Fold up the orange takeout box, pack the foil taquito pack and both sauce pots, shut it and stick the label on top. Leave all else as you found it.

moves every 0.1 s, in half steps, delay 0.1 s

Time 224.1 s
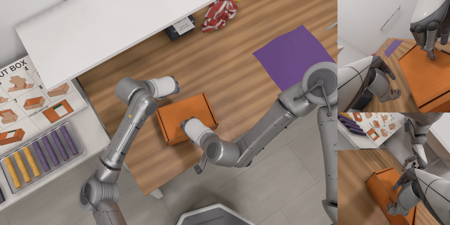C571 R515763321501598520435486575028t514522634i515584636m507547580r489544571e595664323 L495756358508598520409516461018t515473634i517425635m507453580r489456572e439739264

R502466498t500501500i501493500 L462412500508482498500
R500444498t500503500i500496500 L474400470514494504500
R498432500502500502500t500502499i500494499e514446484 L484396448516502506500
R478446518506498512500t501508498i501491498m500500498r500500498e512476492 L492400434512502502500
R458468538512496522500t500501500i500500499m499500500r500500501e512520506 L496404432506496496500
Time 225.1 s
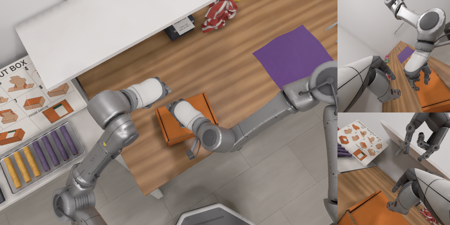C571 R498746335474591532440459568017t515527634i516574636m507547580r489544571e600665323 L488711335509596528415522451018t515473634i517425635m507453580r489456572e424727258

R460486536512496528500e502556508 L518450416492526510500
R476492522e502538506 L514458428492524508500
R492496506504498508500e500520502 L512466442494520506500
R500496498e504508502 L508478464496512502500
R502500498500500502500
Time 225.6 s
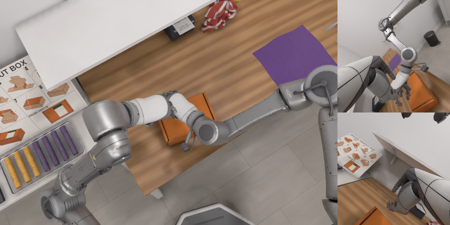C571 R490744342460583537445445563017t515527634i516574636m507547580r489544571e601675325 L491701316507597522407514467018t515473634i517425635m507453580r489456572e419717258

hold
hold
hold
hold
B502498499
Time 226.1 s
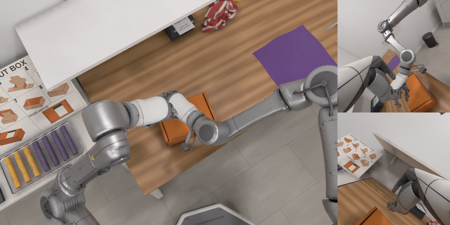C571 R490744342459583537446445564017t515527634i516574636m507547580r489544571e601675325 L491700316508597521406514468018t515473634i517425635m507453580r489456572e419716258

B508492498
B517484497
B527476496
B535469494
B541463493
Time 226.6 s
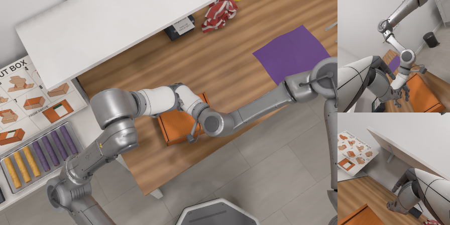C571 R496743352460583538446445564017t515527634i516574636m507547580r489544571e606676332 L497700325508597521406515469018t515473634i517425635m507453580r489456572e424716267

B546458493
B549455492
B551453491
B550454491
B548456492
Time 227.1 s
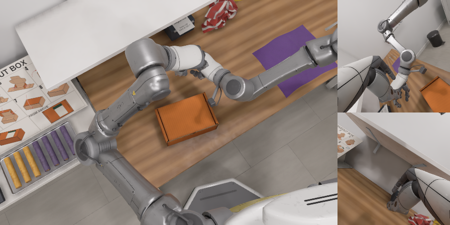C571 R519744386461583539448445566017t515527634i516574636m507547580r489544571e629675365 L519700360509597521405514472018t515473634i517425635m507453580r489456572e444716305

B544460493
B538465494
B531472495
L498498492500500500500 B523479496
B514488497
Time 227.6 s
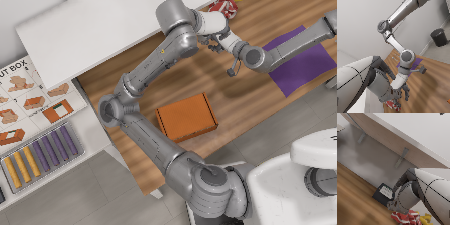C571 R533744408461583539450445567017t515527634i516574636m507547580r489544571e642675383 L533700382509598520405514473018t515473634i517425635m507453580r489456572e456716326

hold
hold
hold
hold
L504500504
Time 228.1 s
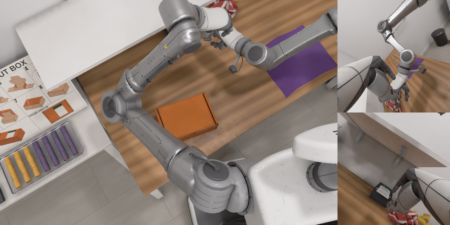C571 R535743409462583540450445567017t515527634i516574636m507547580r489544571e644675386 L534700383509597520405514474018t515473634i517425635m507453580r489456572e458716331

hold
hold
hold
hold
hold
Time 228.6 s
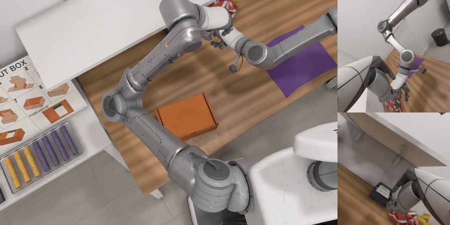C571 R535744410462583540450445567017t515527634i516574636m507547580r489544571e644675386 L534700384509598520405514474018t515473634i517425635m507453580r489456572e459716331

R488518512504498508500
R474540528510498516500
R464558538512498522500e480604504 Le502500502
R462560542514496526500e478608498
R464558538514496524500e474602494
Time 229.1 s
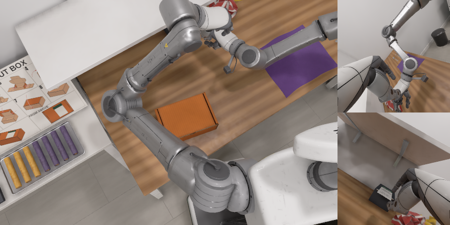C571 R529752416453576544456436563017t515527634i516574636m507547580r489544571e642688387 L534700384509598520405514474018t515473634i517425635m507453580r489456572e458716331

R468554532514496522500e472592490
R472544526512498520500
R480534522508498516500
R490520512504498510500
R498506504
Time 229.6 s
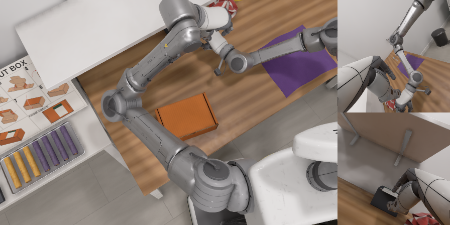C571 R521763424440563549465424555017t515527634i516574636m507547580r489544571e636709385 L534700384509598520405514474018t515473634i517425635m507453580r489456572e458716331

hold
hold
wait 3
R502496500
hold
hold
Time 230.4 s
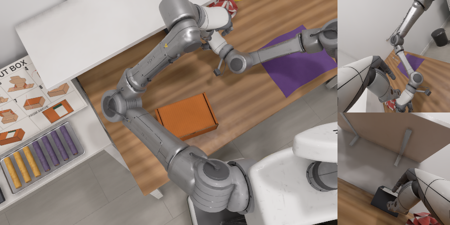C571 R520764425439562549466423555017t515527634i516574636m507547580r489544571e636710384 L534700384509598520405514474018t515473634i517425635m507453580r489456572e458716331

hold
R494500514500502500500
R486502530
R482502536500502500500e472506496
R484500534e474504496
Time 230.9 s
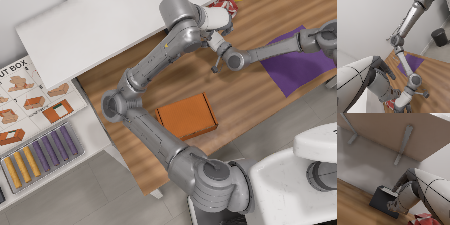C571 R518764430440562550467424555017t515527634i516574636m507547580r489544571e633711384 L534700384509598520405514474018t515473634i517425635m507453580r489456572e458716331

R484498528e474506496
R488498524e480516496
R492496514e490514496
hold
R502496500
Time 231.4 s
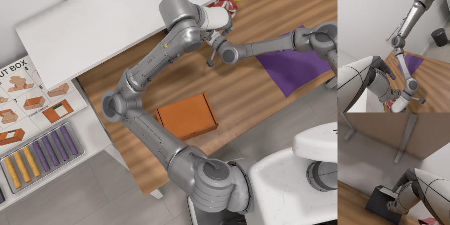C571 R514764435440562550467424555017t515527634i516574636m507547580r489544571e630713383 L534700384509598520405514474018t515473634i517425635m507453580r489456572e458716331

hold
Rt501503500i500498500
Rt501506500i500494500
Rt501506500
Rt501505500i500494500
Rt501504500i501494500
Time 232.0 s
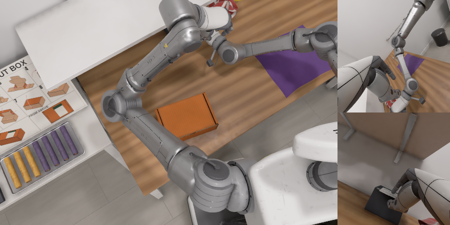C571 R515764435440562550467424555008t516533634i516568636m507547580r489544571e630713383 L534700384509598520405514474018t515473634i517425635m507453580r489456572e458716331

Rt501504500i501494500
Rt501504500i501494500
Rt501504500i501494500
Rt501504500i500499499
Rt501504500i500500499
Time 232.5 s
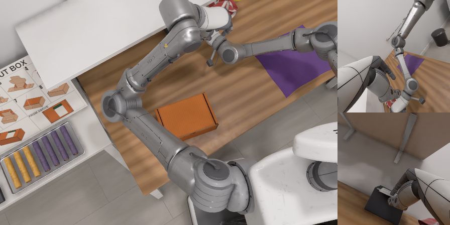C571 R515764435440562550467423555000t517539634i518562636m507547580r489544571e630713383 L534700384509598520405514474018t515473634i517425635m507453580r489456572e458716331

Rt500501500i500496499
Rt500504498i501490498m500500499r500500499
Rt500509496i502484495m500500496r500500497
Rt501514495i503483494
Rt501513496m500500497r500500497
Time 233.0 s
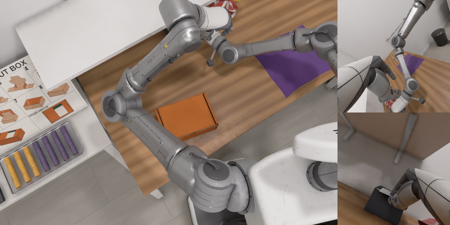C571 R515764435440562550467423555000t517541634i517560636m507548577r489544570e630713383 L534700384509598520405514474018t515473634i517425635m507453580r489456572e458716331

Rt501511496m500500497r500500497
Rt500509497m500500497r500500497
Rt500509497m500500497r500500497
Rt500509497m500500497r500501497
Rt500509497m500500497r500501497
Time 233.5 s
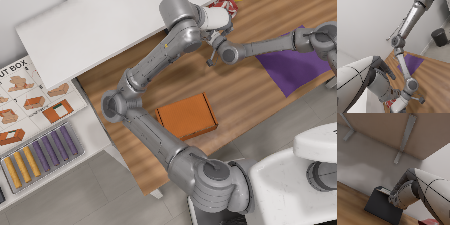C571 R515764435440562550467423555000t517543633i518560636m507548573r489544565e630713383 L534700384509598520405514474018t515473634i517425635m507453580r489456572e458716331

R504498496t500509497m500500497r500501497
R504492494t500509497m500500497
R506484490t500508497m500501497r500501498
R510476484t499508497i503483493
R516468474t499508497r500502499
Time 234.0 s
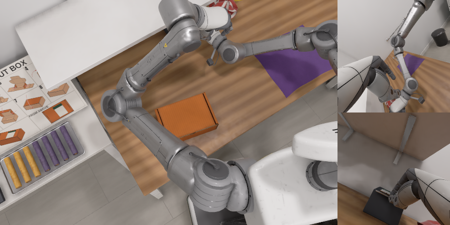C571 R515762435440562550467423555000t518544633i518558635m507548568r489545561e630712384 L534701384509598520405514474018t515473634i517425635m507453580r489456572e458716331

R518460472t499509497i502487495e522476506
R518456470t499510497i501490496e518468508
R520452468t499510496e524466508
R522452462t500510496i502490496e530470506
R526450458t499510496e528466506
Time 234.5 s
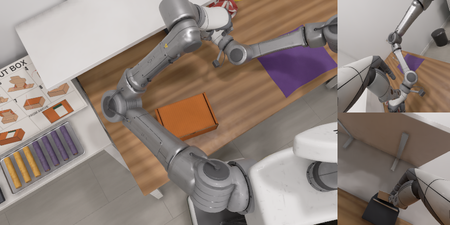C571 R519752428440562550467424555000t517543633i518555635m507549568r489547560e637705385 L534700384509598520405514474018t515473634i517425635m507453580r489456572e458716331

R526452456t499510497
R526458460t499510497
R526454478500504500500t499510497
R526452494500506500500t500511496i502489496e518466502
R528456502500508500500t500511496
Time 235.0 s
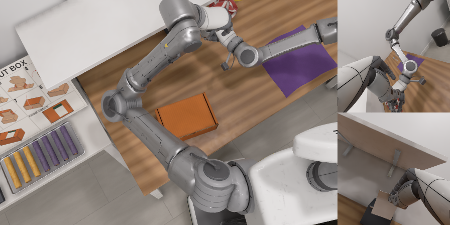C571 R526740420441562551468424556000t517543633i519555635m507549568r489547560e644697387 L534700384509598520405514474018t515473634i517425635m507453580r489456572e458716331

R528464504500508500500t499511496
R520478502500506500500t500511496i501488495
Rt500511496
Rt500511496
Rt500511496
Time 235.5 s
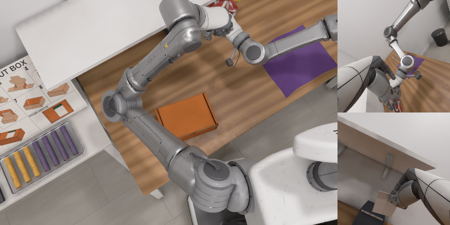C571 R530734421443562554470424557000t517543633i519555635m507549568r489547560e648691387 L534700384509598520405514474018t515473634i517425635m507453580r489456572e458716331

Rt500511496
Rt500511496
Rt500512496 B498501500
Rt500512496 B492505500
Rt500512496 B482510500
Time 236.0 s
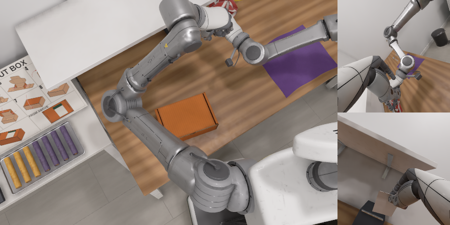C571 R530735420443563554470424557000t517543633i519555635m507549568r489547560e648691386 L534700384509598520405514474018t515473634i517425635m507453580r489456572e458716331

Rt500511496 B472516500
Rt500511496 B463521500
Rt500512496 B455525500
Rt500512496 B448529500
Rt500512496 B443532500
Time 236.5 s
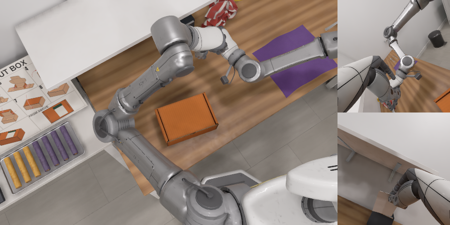C571 R524734401443562554470424557000t517544634i519555635m507549568r489547560e643691370 L528700364509598520405514474018t515473634i517425635m507453580r489456572e453716315

Rt500512496 B440534500
Rt500512495 B439534500
Rt500512495 B438535500
Rt500511495 B439534500
Rt500512496 B442533500
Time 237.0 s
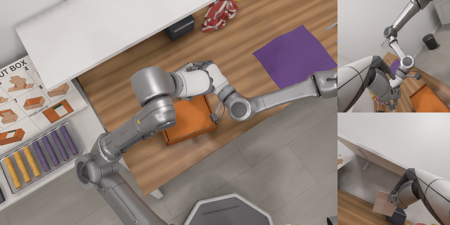C571 R513734367443562554470424557000t517544633i519555635m507549568r489547560e632691337 L517700330509598520405514474018t515473634i517425635m507453580r489456572e443716282

Rt500512496i501489496 B447530501
Rt500512496 B453527501
Rt501512496 B460522500
Rt501512495 B468518500
Rt500512495 B478512500
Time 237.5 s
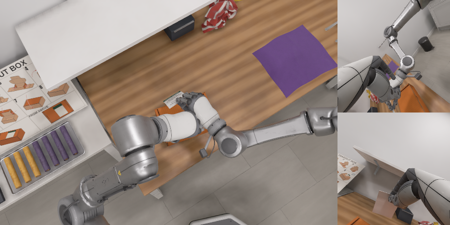C571 R504734340443562554470424557000t517543634i518555635m507549568r489547560e623692308 L508700303509597520405514474018t515473634i517425635m507453580r489456572e434716253

Rt500512495i502489495 B488507500
Rt500512496
Rt500512496
Rt500512496
Rt500512496
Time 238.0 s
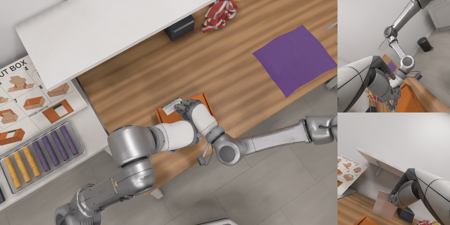C571 R503735336443563553470424557000t517544633i518555635m507549568r489547560e621692301 L507701299509598520405514474018t515473634i517425635m507453580r489456572e432716246

Rt500512496
Rt500512496
Rt500511496
Rt500511496
Rt500511496
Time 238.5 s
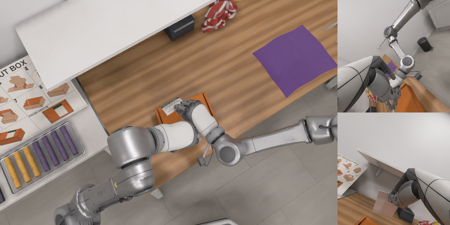C571 R503734335443562554470424557000t517544633i518555635m507549568r489547560e621691302 L507700299509598520405514474018t515473634i517425635m507453580r489456572e431716246

Rt500511496
R506498498500502500500t500511496 L500502500
R530502504500510500500t500511496 L490522518494498500500
R556508510500520500500t500511496e526512496 L480544538488494500500
R564514512502522502500t500512496e526514496 L472562556486492500500
